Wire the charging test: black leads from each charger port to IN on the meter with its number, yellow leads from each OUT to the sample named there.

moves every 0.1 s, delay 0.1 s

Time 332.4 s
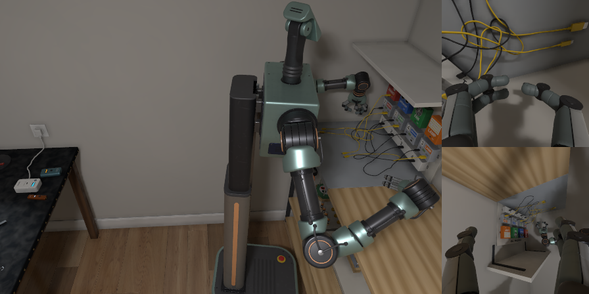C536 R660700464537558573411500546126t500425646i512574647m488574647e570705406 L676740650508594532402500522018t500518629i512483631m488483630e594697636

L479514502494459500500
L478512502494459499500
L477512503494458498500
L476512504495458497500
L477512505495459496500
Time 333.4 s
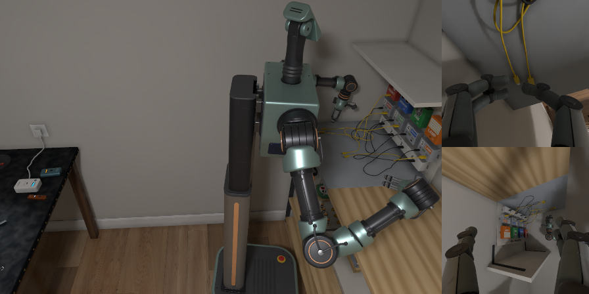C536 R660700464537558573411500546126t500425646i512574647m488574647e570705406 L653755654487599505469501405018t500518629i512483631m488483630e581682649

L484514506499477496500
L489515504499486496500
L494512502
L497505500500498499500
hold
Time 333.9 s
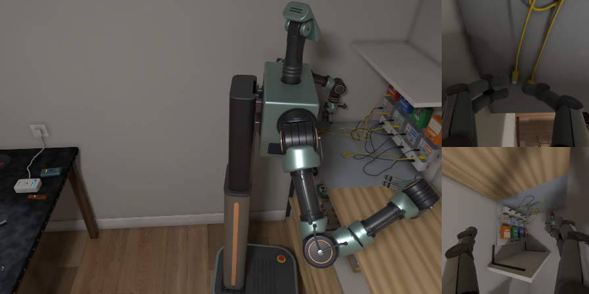C536 R660700464537558573411500546126t500425646i512574647m488574647e571705406 L647762657492600500498500400018t500518629i512483631m488483630e577677652

hold
hold
L499499500
hold
hold
L499500499
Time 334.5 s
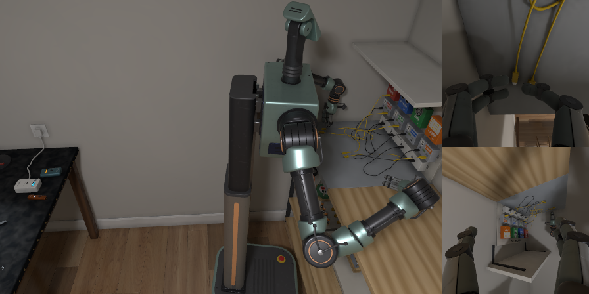C536 R660700464537558573411500546126t500425646i512574647m488574647e571705406 L647762657492600500498500400018t500518629i512483631m488483630e577677652

L499507499500502498500
L499515500500503495500
L499519500500503495500
L499519499500502495500
L499515499
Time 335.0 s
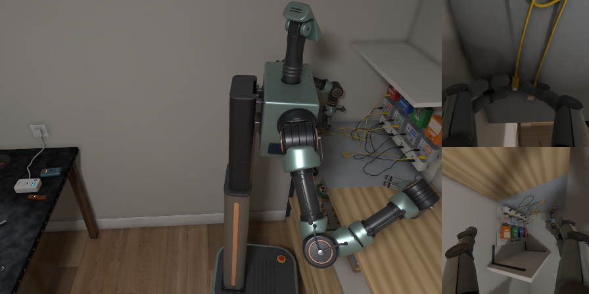C536 R660700464537558573411500546126t500425646i512574647m488574647e571705406 L647768657497600500495500400018t500518629i512483631m488483630e575681650

L499510500
L500505499
hold
hold
Lt500501501
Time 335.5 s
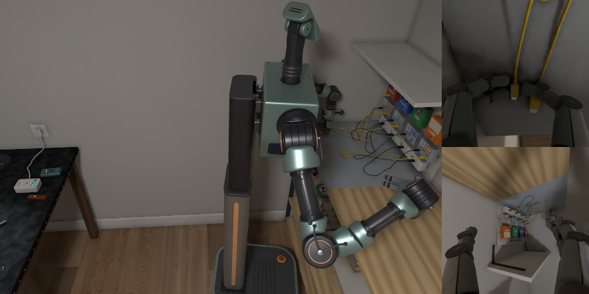C536 R660700464537558573411500546126t500425646i512574647m488574647e571705406 L648772657499600501494500400017t500517629i512483630m488483630e574684649

Lm500500501
Lt500502501
L498502500t500497501i500504501m500504501
Lt500496501
Li500505500m500505500
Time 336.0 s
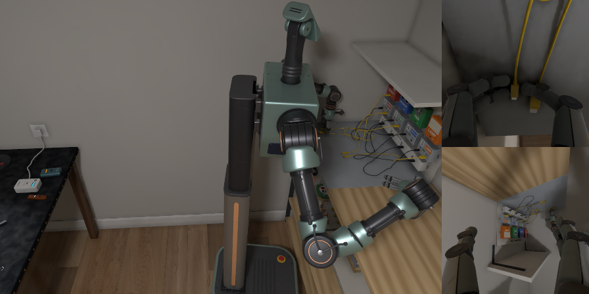C536 R660700464537558573411500546126t500425646i512574647m488574647e571705406 L648772657500600501494500400012t500515629i512486630m488486630e574684649

Lt500497500i500505500m500505500
Lt500497500i500505500m500505500
Lt500502500i500505500m500499500
L498502501t500501500i500500501m500501500
Lt500493496i500505497m500506497
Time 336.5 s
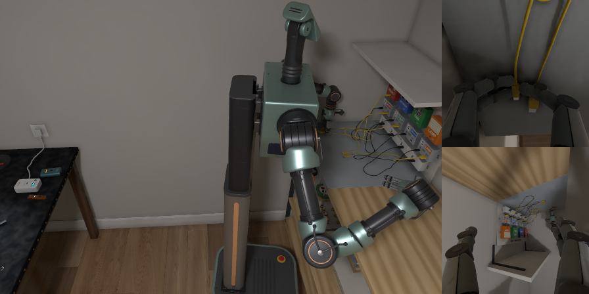C536 R660700464537558573411500546126t500425646i512574647m488574647e571705406 L648772657500600501494501400008t500515629i512491630m488488630e574684649

Lt500485492i500510494m500512494
Lt500481487i500514490m500516490
Li500514491m500516491
Lt500483489
hold
